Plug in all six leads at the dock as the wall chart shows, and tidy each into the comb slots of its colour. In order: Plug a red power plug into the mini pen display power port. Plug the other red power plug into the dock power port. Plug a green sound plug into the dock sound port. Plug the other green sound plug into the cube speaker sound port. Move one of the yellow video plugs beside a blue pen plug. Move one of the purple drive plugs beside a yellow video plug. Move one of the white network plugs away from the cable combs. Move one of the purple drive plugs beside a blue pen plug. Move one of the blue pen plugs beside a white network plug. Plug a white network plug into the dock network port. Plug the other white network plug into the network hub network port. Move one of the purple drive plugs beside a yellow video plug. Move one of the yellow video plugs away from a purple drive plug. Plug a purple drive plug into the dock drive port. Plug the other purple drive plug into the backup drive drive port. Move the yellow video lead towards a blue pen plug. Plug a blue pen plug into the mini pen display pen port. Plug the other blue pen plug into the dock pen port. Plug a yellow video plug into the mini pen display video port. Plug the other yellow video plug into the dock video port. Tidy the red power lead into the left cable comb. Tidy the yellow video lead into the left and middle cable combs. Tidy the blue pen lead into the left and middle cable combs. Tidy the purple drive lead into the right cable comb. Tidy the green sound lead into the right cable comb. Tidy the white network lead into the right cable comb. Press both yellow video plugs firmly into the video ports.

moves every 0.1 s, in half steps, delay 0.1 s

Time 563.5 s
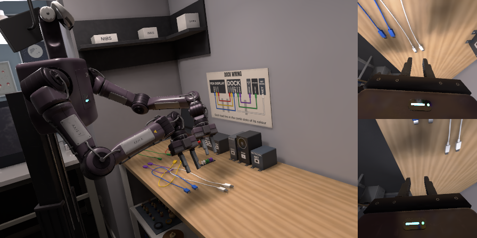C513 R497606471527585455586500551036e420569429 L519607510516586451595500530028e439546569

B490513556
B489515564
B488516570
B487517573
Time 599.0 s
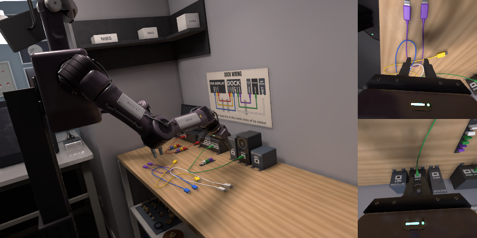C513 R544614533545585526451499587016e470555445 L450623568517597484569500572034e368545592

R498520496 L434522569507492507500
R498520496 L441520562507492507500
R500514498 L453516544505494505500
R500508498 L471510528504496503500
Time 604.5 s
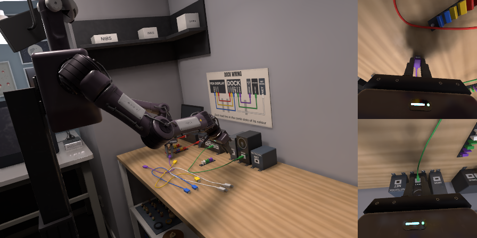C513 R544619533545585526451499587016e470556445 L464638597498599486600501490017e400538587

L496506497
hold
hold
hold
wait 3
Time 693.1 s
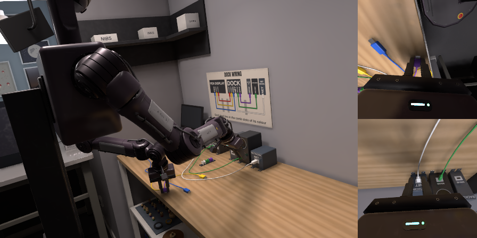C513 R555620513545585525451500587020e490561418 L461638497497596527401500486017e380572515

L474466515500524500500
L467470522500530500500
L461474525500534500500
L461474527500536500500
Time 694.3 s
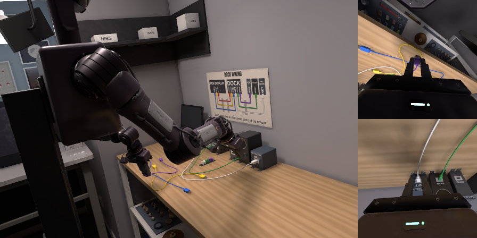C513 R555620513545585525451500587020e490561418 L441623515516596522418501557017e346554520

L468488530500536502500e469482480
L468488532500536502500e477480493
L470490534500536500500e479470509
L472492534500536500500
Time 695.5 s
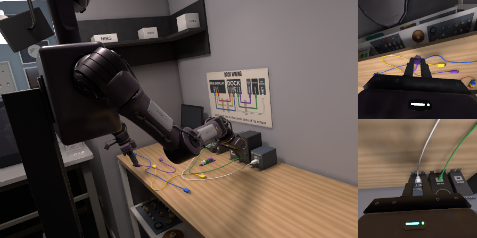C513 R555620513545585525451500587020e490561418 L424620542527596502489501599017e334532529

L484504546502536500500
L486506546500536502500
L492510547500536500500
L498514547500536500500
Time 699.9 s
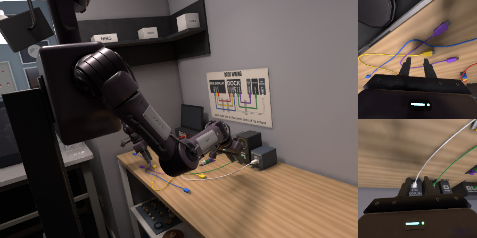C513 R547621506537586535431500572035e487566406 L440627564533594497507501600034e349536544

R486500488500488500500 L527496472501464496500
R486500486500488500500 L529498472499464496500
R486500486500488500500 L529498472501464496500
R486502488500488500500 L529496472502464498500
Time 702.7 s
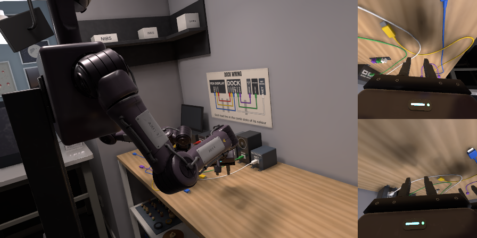C513 R527624490508587549401500516035e484568388 L485625525485587548405500469034e406568523

L505498493
L500500498500498498500
hold
hold
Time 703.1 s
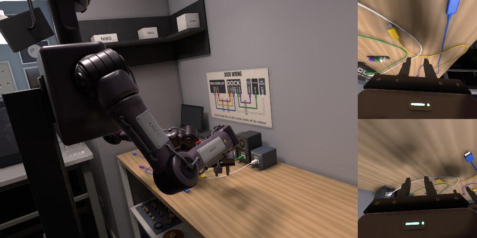C513 R526624489507587549401500514035e484568387 L487625523480586547408500461034e411568521

L498498500500500500500
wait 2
R498498500
R496498502
hold
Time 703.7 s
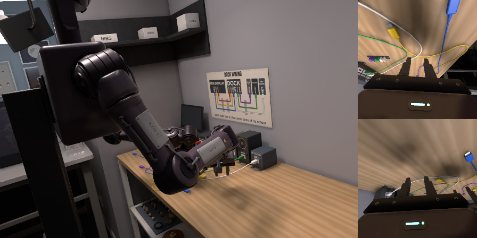C513 R526624489507587549401500514035e485568387 L487625523480586547408500460034e411568521

hold
hold
B500505505
B500516516
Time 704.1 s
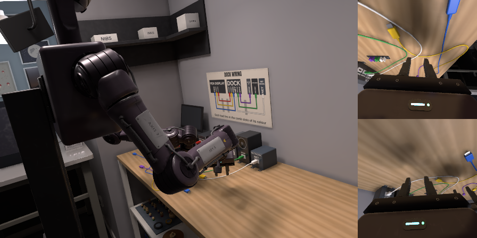C513 R526624490506587549401500514035e485568387 L486625523480586547408500460034e411568521

R496498502 B499529529
B497541541
B496550550
B496555555
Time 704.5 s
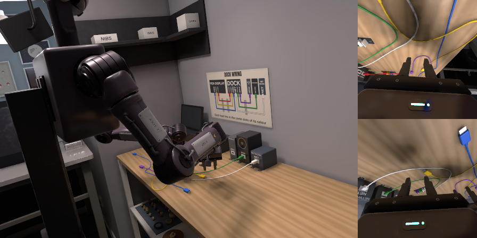C513 R512624513501587550400499504035e482568404 L469625542475586545413500451034e396568531

B496556556
B496552552
B497545546
B498535536
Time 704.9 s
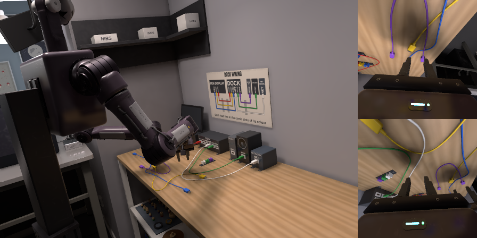C513 R482624549494587549401500487035e471568436 L435625571469586540422500438034e366568547

B499523524
B499510511
hold
hold
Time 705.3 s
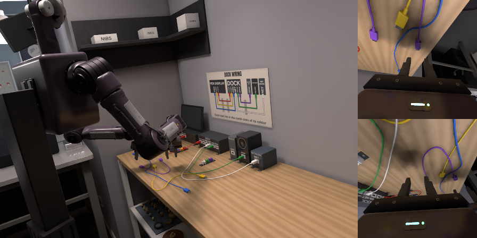C513 R469624561491587548402500481035e464568450 L421625579466586537426500433034e351568552

hold
hold
hold
hold
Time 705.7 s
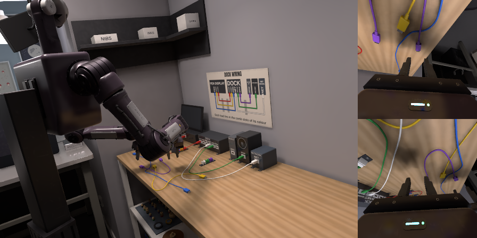C513 R471624559490587549402500481035e465568450 L423625578466586538426500433034e351568552

hold
hold
hold
L500510498
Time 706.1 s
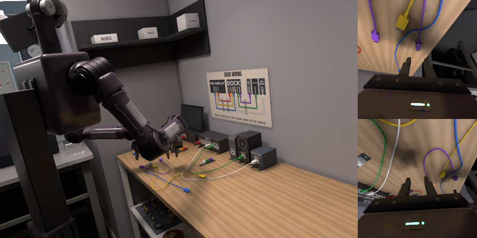C513 R470624560490587549402500481035e464568450 L422625579466586538426500433034e351568552

L498522498500498500500
L498534498500496500500
L498544498500496500500
L499544496
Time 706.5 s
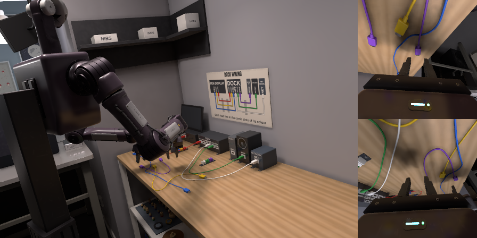C513 R471624560490587549402500481035e464568450 L422631579465586537427500431034e352569551

L499538496500498500500
L498526498
L498514498
L498506500
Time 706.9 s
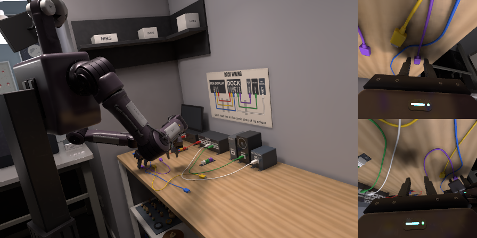C513 R471624560490587549402500481035e464568450 L423639578464586537428500430034e355569549

hold
hold
L498498498500500500466
hold
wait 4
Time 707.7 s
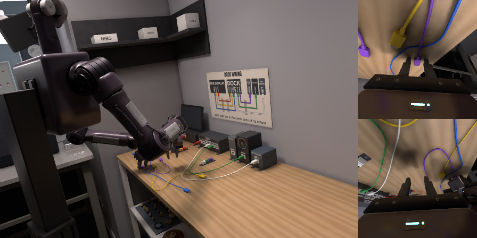C513 R471624560490587549402500481035e464568450 L423639578464586537428500431034e355569548

hold
hold
hold
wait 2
L498490500
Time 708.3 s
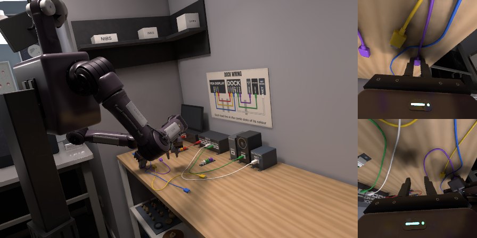C513 R471624560490587549402500481035e464568450 L423639578464586537428500431017e355569548

L496480501500502500500
L488474502500510500500
R494498503 L476474503500516500500
R488500516500498500500 L464480505500524500500
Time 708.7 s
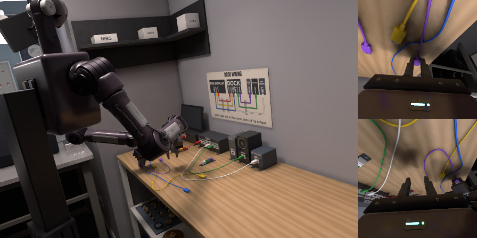C513 R471624560490587549402500481035e464568450 L422636578466586538426500433017e353569550

R478502533500496500500 L457488508500532500500
R465504555500494500500 L453492508500536500500
R453506573500492498500 L453492510500536500500
R448506583500490498500 L455494510500536500500
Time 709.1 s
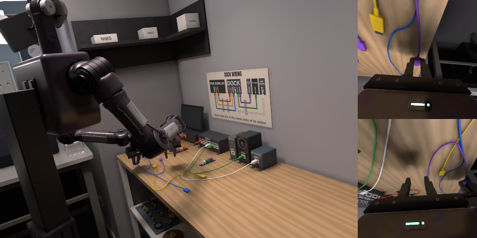C513 R466625567488587548402499478035e463568457 L413633580475586545412500452017e338568554

R446508586500490500500 L457496508500534500500
R450506581502490500500 L464496505500528500500
R455506574502492500500 L474496503500520500500
R467504555502494500500 L486496500500510500500
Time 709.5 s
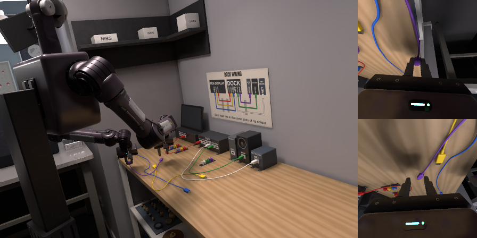C513 R455627586485587547405500470035e459564475 L404632582488586549403500475017e323563557

R478502533500496500500 L496496499502504500500
R490500513 L499498496
hold
R501496496502500500500
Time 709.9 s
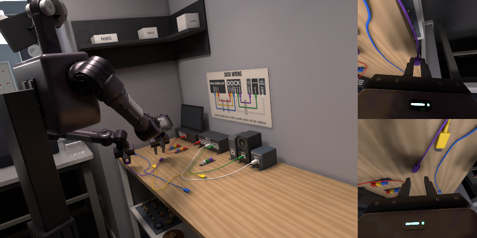C513 R449628596484587546406500467035e456560485 L402631582490586550402500481017e320562558

hold
L500498498
hold
hold
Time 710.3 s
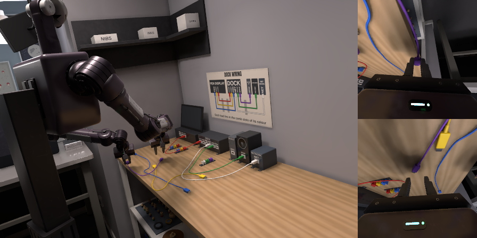C513 R449628595484587547406500467035e456560485 L402631583490586550402500481017e320562558

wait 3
R501498496500504500500
R501500496500510500500
R499504496500518500500
R499506496502526500500
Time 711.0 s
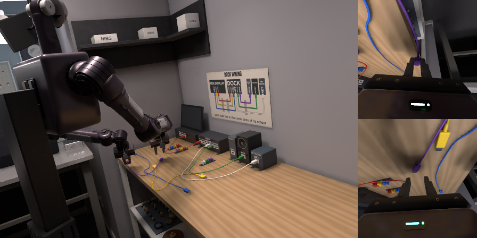C513 R450628596485587548404500471035e456561484 L402631583490586550402500481017e320562558

R500504498502530500500
R501504496502532500500
R502504498502534500500
R502508498502534500500
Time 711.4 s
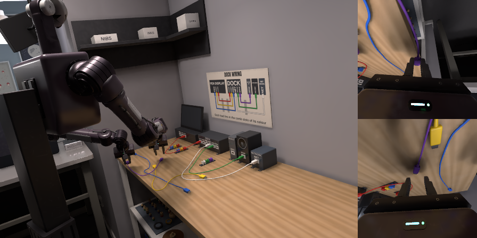C513 R449630596496586550400500492035e453564480 L402631582490586550402500481017e320562558

R500508500502530500500
R500510498502526500500
R500516498502518500500
R502522498500510500500
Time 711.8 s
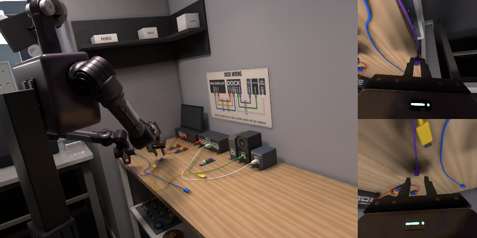C513 R450632596508586551401500516035e450566479 L402631583490586550402500481017e320562557

R502524498500506500500
R501524496
R499518496
R500510498
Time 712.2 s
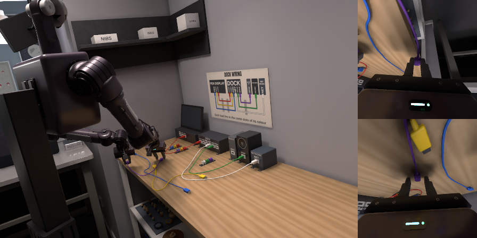C513 R450638596511586550402500521035e449566481 L402631583490586550402500481017e320562557

R500502498
hold
R499498496500500500464
hold
hold
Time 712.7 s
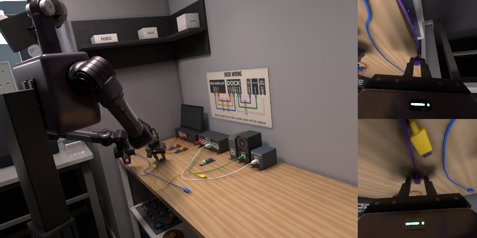C513 R450639596511586550402500521035e448566481 L402631583490586550402500481017e320562557

hold
hold
hold
hold
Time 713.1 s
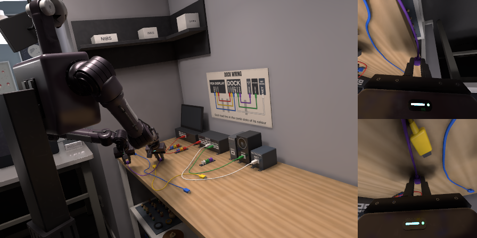C513 R450639596511586550402500521016e448566481 L402631583490586550402500481017e320562558

R501488496 L502498498
R505476495 L506496499500502500500
R519462490500504500500 L521484503500510500500
R532450482500508500500 L540472511500518500500
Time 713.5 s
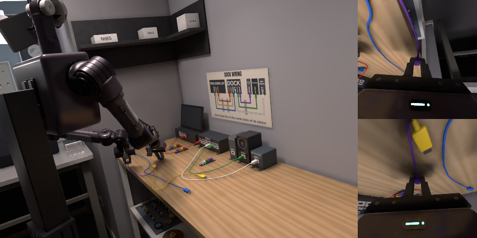C513 R451636595511586550402500521016e449566480 L403631583491586550402500482017e320562557

R549442474502512500500 L563460518500524500500
R562440468500516500500 L579450522500532500500
R570440465500518500500 L586444525500536500500
R570442465500520500500 L588444525500536500500
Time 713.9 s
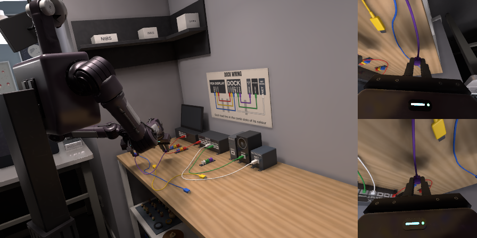C513 R462623590516586549405500531016e453568473 L418622588501586551400500503017e326564557

R570442465500520500500 L588444525500536500500
R568440467500518500500 L586444527500538500500
R570440467500518498500 L586444527500538498500
R570442465500520498500 L586444525502536498500
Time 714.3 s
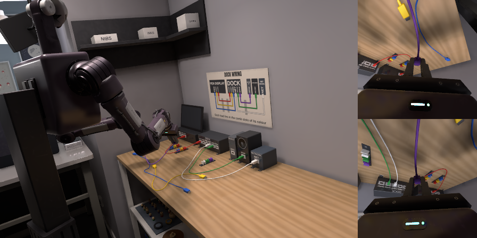C513 R478610582523585547411500545016e455569468 L438610594516586548405500532017e338567555

R566444465500518500500 L582446524502534500500
R561448470500516500500 L575448523500532500500
R544460478500512500500 L557462517500524500500e559488504
R526472485500508500500 L534474510500514498500e537488509
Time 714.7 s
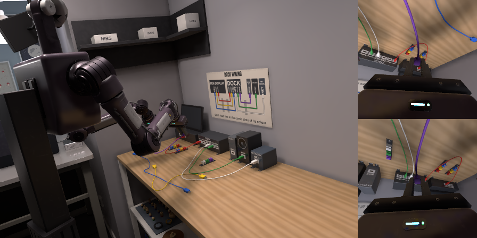C513 R493599576529585543417500556016e455569466 L456598600527586542416500554017e354567553

R511486493 L513486504500508498500e519492506
R500494498500502498500 L502494500e508496501
R498496498
R500498498500500500500
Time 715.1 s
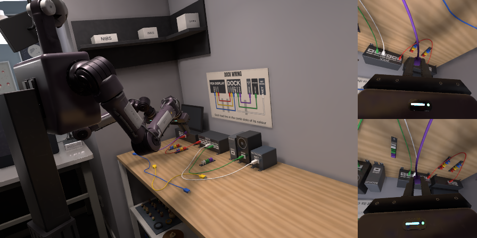C513 R495596574531585542419500558016e455569466 L459596601530586541419500559017e358566554

hold
hold
hold
hold
R496498499 L496498499
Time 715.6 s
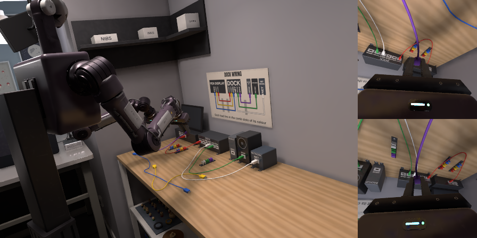C513 R495596574530586542419500558016e455569467 L459596601530586541419500559017e358566554

L494498499
R496498499
hold
hold
hold
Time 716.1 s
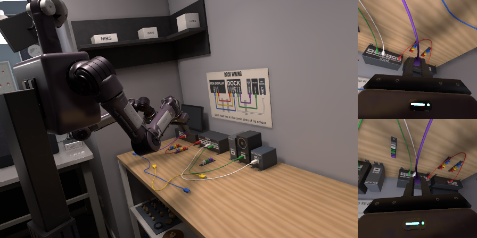C513 R495596575530586542419500558016e455569467 L458596601530586541419500559017e358566554

B501501496
B503505485
B507510470
B511515455
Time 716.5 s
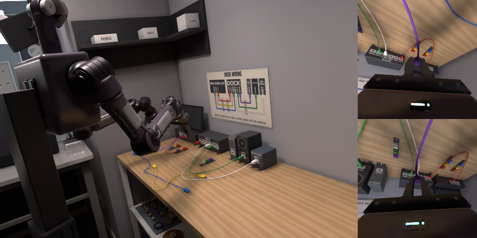C513 R498596572532585541421500561016e455569466 L462596599531586540421500561017e359566555

B514519444
B515521436
B516522432
B516521433
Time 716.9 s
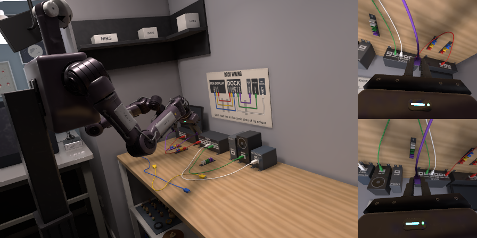C513 R512596559538586535433500574016e451569463 L482596593538586534433500574017e371566566

L498498496 B515520437
B513518445
B510514457
B507509471
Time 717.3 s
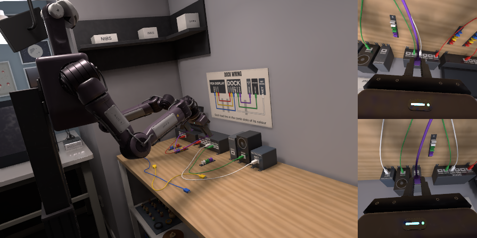C513 R524596543544586527448500585016e446569459 L500597581543586526448500585017e388566576

B503504487
hold
hold
B500500499
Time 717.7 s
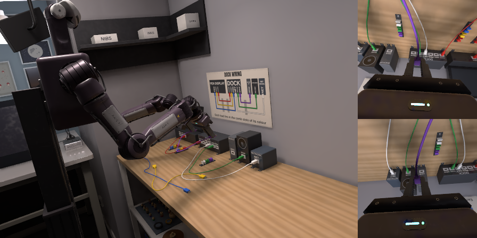C513 R526596539545586525451500587016e444569458 L504596579544586525451500587017e393566578

hold
R500504502 L500504502
R498514500e502514504 L500514500e506514499
R498530498e502532504 L498528498e506532499
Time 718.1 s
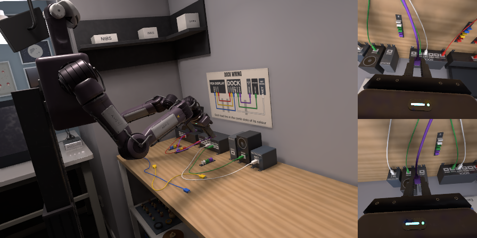C513 R526597539545586525451500587016e445569458 L504597578544586525451500587017e393566578

R498542498e502540504 L496542499e504540501
R498550498e504540499 L498550498e502538504
R498548498e504538499 L498548500e504538501
R498540498e504538503 L498540500e504538501
